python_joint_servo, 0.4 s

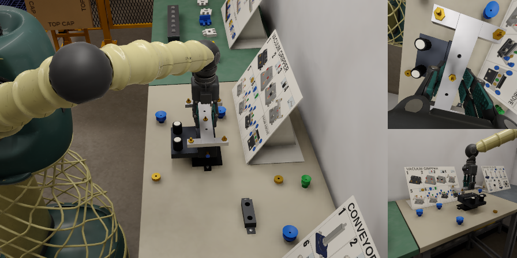R joints 130 26 53 111 -60 -64 -31, 662 -37 155, 0 0 -100, 99 12 0, 40. Torso joints 592. Camera 728 -1095 1017, -7 76 -65, 100 7 -3
arm.servo_j([2.261, 0.460, 0.919, 1.938, -1.052, -1.123, -0.537])
arm.gripper.move(0.040)
torso.move(0.592)

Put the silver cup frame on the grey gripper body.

arm.servo_j([2.257, 0.460, 0.914, 1.940, -1.058, -1.114, -0.532])
arm.gripper.move(0.000)
